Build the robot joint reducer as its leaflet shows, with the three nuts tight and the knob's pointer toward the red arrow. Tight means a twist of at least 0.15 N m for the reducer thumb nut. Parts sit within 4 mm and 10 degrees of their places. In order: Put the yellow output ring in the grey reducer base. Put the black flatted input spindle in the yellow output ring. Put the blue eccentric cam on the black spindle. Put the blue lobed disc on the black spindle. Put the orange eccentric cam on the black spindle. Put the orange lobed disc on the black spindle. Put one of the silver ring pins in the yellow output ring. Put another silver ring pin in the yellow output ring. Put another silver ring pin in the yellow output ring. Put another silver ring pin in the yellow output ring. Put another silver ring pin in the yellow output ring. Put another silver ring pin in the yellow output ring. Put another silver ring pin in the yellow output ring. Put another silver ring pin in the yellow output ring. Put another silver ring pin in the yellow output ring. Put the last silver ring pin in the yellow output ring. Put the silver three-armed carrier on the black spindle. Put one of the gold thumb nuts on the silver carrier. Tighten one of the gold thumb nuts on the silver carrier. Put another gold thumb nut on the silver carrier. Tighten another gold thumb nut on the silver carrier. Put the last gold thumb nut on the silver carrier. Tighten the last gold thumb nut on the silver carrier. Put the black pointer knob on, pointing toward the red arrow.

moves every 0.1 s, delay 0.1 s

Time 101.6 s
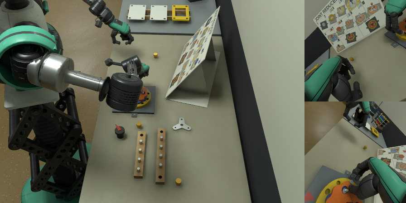C546 R482744520500600503524497597015t515530624i523560625m505560625r490543556l478541551e478663418 L462738578500600500400500504011t517472606i517434608m506456574r490460566l479461559e368654614

R500488496t500501500i501503500m501502501l500499503
R501489490r500498504l501499506
R502489479r500499505l501499504
R504489466m500501500l501499504e491485469
R504493456r500501503l500500502e486485462
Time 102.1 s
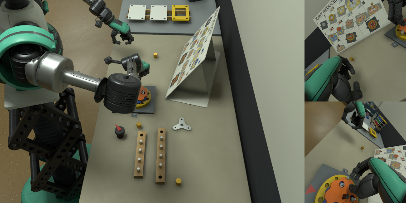C546 R483738512501600503524497597017t515531624i524563625m506562625r490540564l479539558e476658409 L462738578500600500400500504011t517472606i517434608m506456574r490460566l479461559e368654614

R504498452r500500502e482488460
R504503450499501500500
R505505450r500500501
R505505450
R505505451e469499465
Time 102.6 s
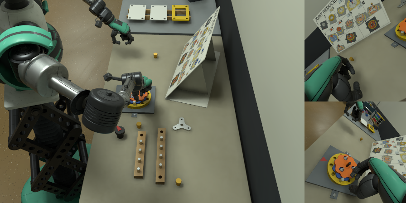C546 R486739485501600503525497597017t515531624i524563625m506563625r490540566l478539559e464653387 L462738578500600500400500504011t517472606i517434608m506456574r490460566l479461559e368654614

R504506451e466503467
R505506450500501501500e464504470
R505506450
R505506450
R504506451499500500500
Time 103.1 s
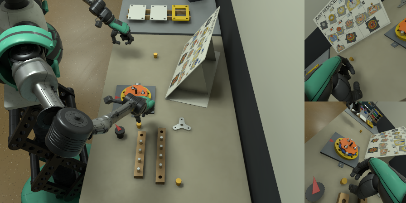C546 R488742458501600504526496596017t515531624i524563625m506563625r490540566l478539559e444655371 L462738577500600500400500504011t517472606i517434608m506456574r490460566l479461559e368654614

R505505453
R504505461
R503506472
R502505484
hold
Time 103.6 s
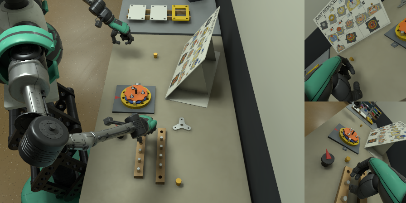C546 R490745440501600503526497596017t515531624i524563625m506563625r490540566l478539559e434654366 L462738577500600500400500504011t517472606i517434608m506456574r490460566l479461559e368654614

hold
hold
hold
R498506503
R497511505t500503500i500497500m500497500
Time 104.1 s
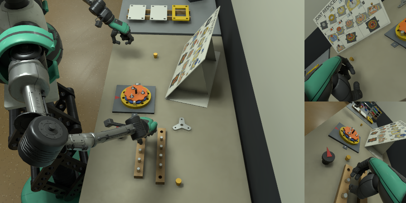C546 R489746440501600503526497596017t515531624i524563625m506563625r490540566l478539559e434654367 L462738578500600500400500504011t517472606i517434608m506456574r490460566l479461559e368654614

R497513503t500505500i500495500m500495500
R498511501t500505500i500495500m500495500
R499507500t500505500i500494500m500495500
R500502500t500505500i500494500m500495500
Rt500501500m500495500
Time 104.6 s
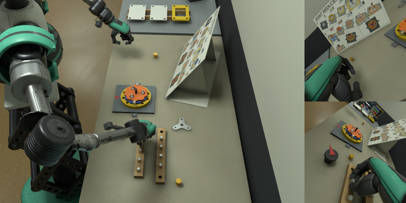C546 R489751441501600503526497596005t515536625i525556626m506556626r490540566l478539559e437655368 L462738578500600500400500504011t517472606i517434608m506456574r490460566l479461559e368654614

Rt500504499i499498499m500499499
Rt501509497i498497498m500498498r500500498l501500499
Rt502514495i498496498m500497497r500500497l501500497
R500499500m500495498
R500496500t501511496i499494497r500500497l501500497
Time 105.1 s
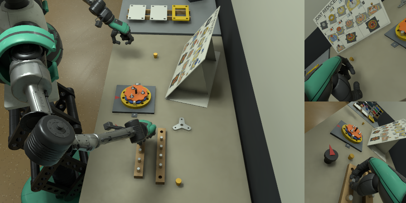C546 R489751441501600503526497596003t515538624i524556626m506556625r490540564l479539557e437655368 L462738578500600500400500504011t517472606i517434608m506456574r490460566l479461559e368654614

R500492500m499494497r500500497
R500487501t501509497l500500498
R500485502t501510497i498494498r500500497l500500498
R498488508
R497491517m500497499r500501497l500501498
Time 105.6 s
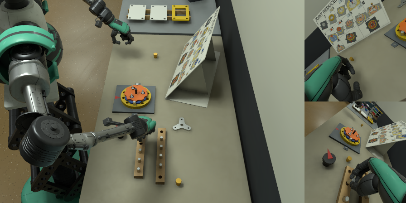C546 R488745442501600503526497596002t515538624i524556625m506555624r490540560l479540554e435654367 L462738578500600500400500504011t517472606i517434608m506456574r490460566l479461559e368654614

R494492530
R492491541
R491490548i499493498m500496498r499501499l500501498
R491490550e532501518
R490490550501499500500e535498522
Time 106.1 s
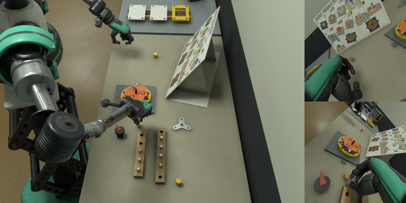C546 R484740464501600502526497597002t515539624i524556626m506555625r490541557l478541551e446655373 L462738578500600500400500504011t517472606i517434608m506456574r490460566l479461559e368654614

R490489550r500501499e535500526
R490489550
R490489550500500500500
R490490550
R491491550
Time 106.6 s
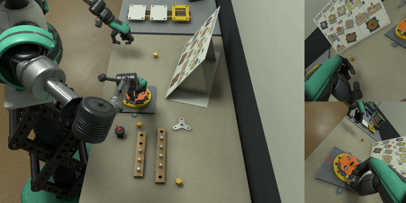C546 R480735489501600502524497597002t515539624i524556626m506555625r490542556l478541551e461656385 L462738578500600500400500504011t517472606i517434608m506456574r490460566l479461559e368654614

R490494550501500500500e527507541
R490498549501499500500e524508544
R491509544e519513542
R492519537
R495522523
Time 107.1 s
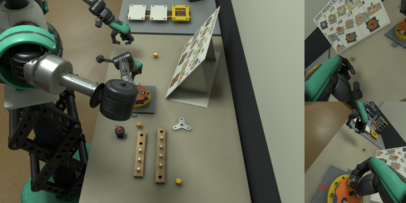C546 R475736514500600503524497597002t515539624i524556626m506555625r490542556l478541551e475661408 L462738578500600500400500504011t517472606i517434608m506456574r490460566l479461559e368654614

R498519510
R499512502
hold
Rt501509497i498493497r500501499
hold
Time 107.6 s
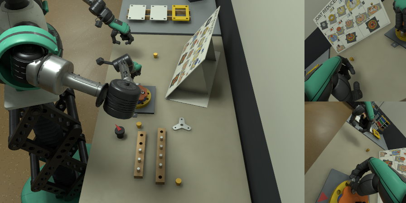C546 R474743519500600503524497597002t515539624i524556626m506555625r490542556l478541551e477667415 L462738577500600500400500504011t517472606i517434608m506456574r490460566l479461559e368654613

hold
R500502498
R500504497
R500505497
R500506498
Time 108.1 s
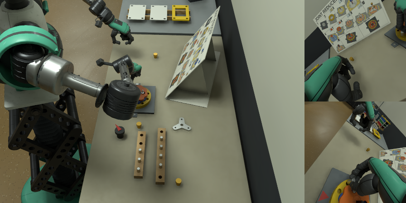C546 R474744518500600503524497597002t514538624i524556625m506555625r490543556l478541551e476668414 L462738578500600500400500504011t517472606i517434608m506456574r490460566l479461559e368654614

R500506499
R500505500
hold
hold
R500500500
hold
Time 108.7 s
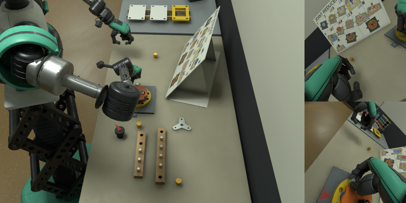C546 R474747518500600503524497597002t514538624i524556625m506555625r490543556l478541551e476669414 L462738578500600500400500504011t517472606i517434608m506456574r490460566l479461559e368654614

Rt501507498i498494498m500498499
Rt500502499i499498499m500499499
Rt500499500i500501500m500501500
Rt500499500i500501500m500501500
Rt500498500i500502500m500502500
